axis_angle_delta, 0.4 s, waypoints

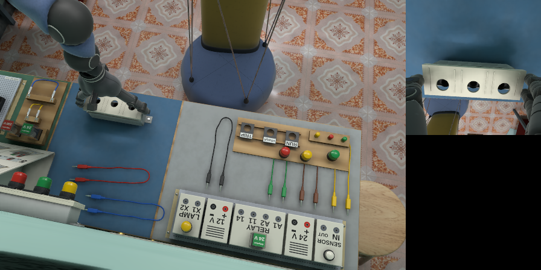R 616 -350 74, 0 -1 -100, -10 -100 1, 152, tips 0 -99 173, 15 100 173, -15 99 173. Base. Camera 1008 -26 949, -34 -5 -94, -9 100 -2

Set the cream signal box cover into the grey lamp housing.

position: 0.0 0.0 -0.9; rotation: 0.35 0.85 0.39 0.1; thumb: 0.0 0.7 0.3; index: 0.0 -0.5 0.3; middle: 0.0 -0.5 0.2
base: 0.0 0.0 0.0
